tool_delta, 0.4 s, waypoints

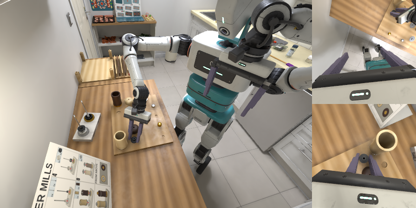R -92 682 407, -15 90 -41, -94 0 33, 36. L 250 338 354, 0 100 0, -73 0 69, 128. Base. Camera 719, 3 71 70, 100 -4 0

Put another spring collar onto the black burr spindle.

R500500499500500500470 L500500500 B500500500
